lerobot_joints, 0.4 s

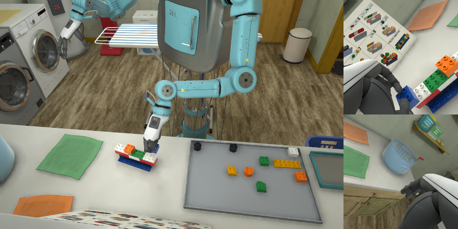R joints 30 45 -18 116 38 -89 30, 476 -308 282, 0 0 -100, 100 0 0, 96, tips 15 -12 123, 21 106 124, 4 106 125. L joints 23 24 -33 93 1 -78 57, 500 245 99, -1 1 -100, -91 -41 1, 8, tips 19 -31 107, 18 -62 109, 6 -45 63. Torso joints 508. Base. Camera 823 729 794, -48 -56 -68, -73 68 -5
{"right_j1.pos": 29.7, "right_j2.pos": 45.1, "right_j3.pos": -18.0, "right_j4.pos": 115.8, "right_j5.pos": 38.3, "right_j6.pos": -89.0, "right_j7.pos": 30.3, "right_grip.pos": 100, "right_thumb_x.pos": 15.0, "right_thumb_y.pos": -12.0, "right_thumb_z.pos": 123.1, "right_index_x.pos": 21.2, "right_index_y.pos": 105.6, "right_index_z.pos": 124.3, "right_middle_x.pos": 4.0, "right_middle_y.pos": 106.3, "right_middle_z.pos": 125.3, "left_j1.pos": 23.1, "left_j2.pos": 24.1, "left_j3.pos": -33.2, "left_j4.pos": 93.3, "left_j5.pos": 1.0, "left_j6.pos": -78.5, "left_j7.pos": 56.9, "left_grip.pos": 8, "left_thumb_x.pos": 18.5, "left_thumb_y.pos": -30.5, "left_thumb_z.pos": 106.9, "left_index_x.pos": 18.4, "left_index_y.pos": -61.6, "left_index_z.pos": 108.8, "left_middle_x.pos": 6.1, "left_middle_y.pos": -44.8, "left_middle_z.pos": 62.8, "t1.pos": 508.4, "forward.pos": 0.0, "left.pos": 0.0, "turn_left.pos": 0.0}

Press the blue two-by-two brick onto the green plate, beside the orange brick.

{"right_j1.pos": 29.7, "right_j2.pos": 45.1, "right_j3.pos": -18.0, "right_j4.pos": 115.9, "right_j5.pos": 38.3, "right_j6.pos": -89.0, "right_j7.pos": 30.3, "right_grip.pos": 100, "right_thumb_x.pos": 15.0, "right_thumb_y.pos": -12.0, "right_thumb_z.pos": 123.1, "right_index_x.pos": 21.2, "right_index_y.pos": 105.6, "right_index_z.pos": 124.3, "right_middle_x.pos": 4.0, "right_middle_y.pos": 106.3, "right_middle_z.pos": 125.3, "left_j1.pos": 30.1, "left_j2.pos": 15.9, "left_j3.pos": -36.4, "left_j4.pos": 81.7, "left_j5.pos": -0.9, "left_j6.pos": -74.6, "left_j7.pos": 55.3, "left_grip.pos": 0, "left_thumb_x.pos": 19.1, "left_thumb_y.pos": -40.1, "left_thumb_z.pos": 101.2, "left_index_x.pos": 20.2, "left_index_y.pos": -50.5, "left_index_z.pos": 102.9, "left_middle_x.pos": 6.1, "left_middle_y.pos": -44.9, "left_middle_z.pos": 62.8, "t1.pos": 508.4, "forward.pos": -0.1, "left.pos": 0.1, "turn_left.pos": 0.0}
